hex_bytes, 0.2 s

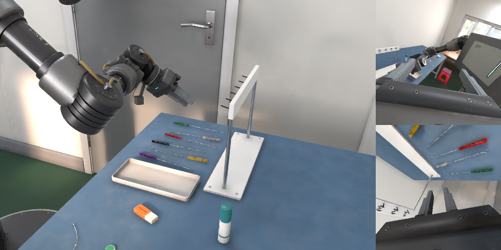R 12 453 993, 77 62 10, -53 55 65, 25. L -263 122 1230, 2 7 -100, -99 -11 -2, 110. Camera 587, 1 48 88, 100 -3 0

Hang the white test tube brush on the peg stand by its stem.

86B97B87A84E91EB8BC61800800800800800800000
